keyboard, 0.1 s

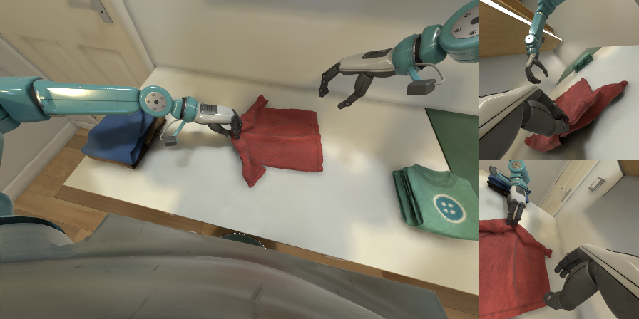R 251 300 347, -6 100 6, -68 -8 73, 41, tips 15 19 124, 21 75 125, 4 75 125. L -14 398 298, 42 91 4, -90 42 -10, 0, tips 14 -39 125, 22 -51 126, 4 -49 126. Base. Head 12 62. Camera 452, 0 88 47, 100 0 0

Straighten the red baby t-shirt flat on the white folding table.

R> x1 L> a4 f4 w1 l1
